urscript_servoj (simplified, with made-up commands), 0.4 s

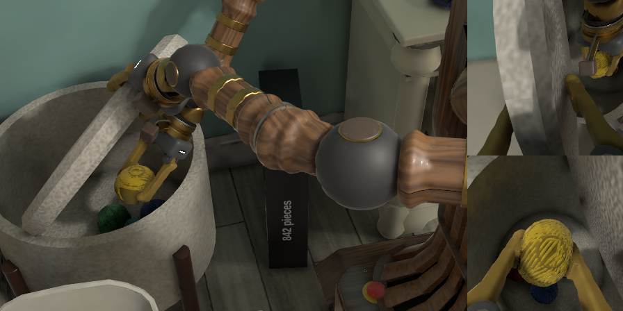R joints 80 40 44 72 -56 11 154, 601 -299 344, 67 31 -67, 48 -87 9, 47. L joints 86 -18 79 48 74 31 -48, 572 -273 568, 46 -62 -64, -61 30 -73, 51. Torso joints 19. Camera 508 585 1281, -7 -70 -71, -98 16 -6
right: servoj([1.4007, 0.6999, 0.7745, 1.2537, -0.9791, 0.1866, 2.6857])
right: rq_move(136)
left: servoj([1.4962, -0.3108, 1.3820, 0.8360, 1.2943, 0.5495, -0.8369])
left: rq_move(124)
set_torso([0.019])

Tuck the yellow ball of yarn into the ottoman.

right: servoj([1.1059, 0.5064, 1.2115, 0.7786, -1.1886, -0.1835, 2.5376])
right: rq_move(137)
left: servoj([1.5051, -0.3006, 1.3635, 0.8573, 1.2199, 0.5146, -0.7494])
left: rq_move(136)
set_torso([0.020])
